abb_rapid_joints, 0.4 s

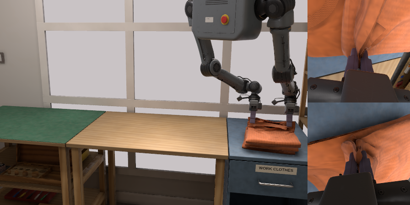R joints 17 -2 -23 55 1 -95 77, 408 -160 897, -34 -23 -91, -76 -50 41, 9. L joints 6 -10 -5 62 -65 -84 15, 303 12 898, -35 -22 -91, -76 -50 41, 8. Torso joints 784. Base. Camera -1339 -1041 1478, 62 75 -24, 77 -64 0
T_ROB_R: MoveAbsJ [17.0,-1.5,-22.7,55.0,0.8,-95.2,76.9], vmax, fine, tool0;
T_ROB_R: g_MoveTo 8.9;
T_ROB_L: MoveAbsJ [5.8,-10.4,-4.9,61.6,-65.4,-83.7,15.5], vmax, fine, tool0;
T_ROB_L: g_MoveTo 8.0;
Set_torso [784.3];
Set_base [0.0,0.0,0.0];

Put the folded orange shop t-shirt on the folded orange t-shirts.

T_ROB_R: MoveAbsJ [28.4,-6.6,-23.3,31.9,1.2,-89.2,77.6], vmax, fine, tool0;
T_ROB_R: g_MoveTo 5.1;
T_ROB_L: MoveAbsJ [12.9,-9.2,-1.9,48.1,-62.8,-79.4,9.5], vmax, fine, tool0;
T_ROB_L: g_MoveTo 5.2;
Set_base [0.0,0.1,0.0];
